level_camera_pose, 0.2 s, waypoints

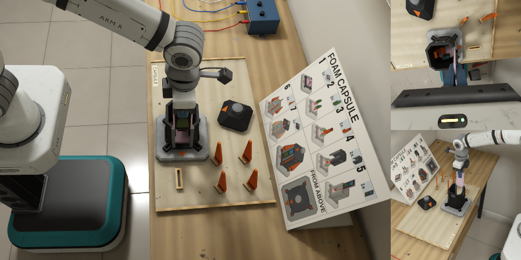R -2 674 424, 0 100 -1, 6 -1 -100, 4. Base. Camera 911, 4 87 48, 100 -4 0
R500668356500600499506499400004 B500500500

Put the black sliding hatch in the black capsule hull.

R500673356500600499506499400000
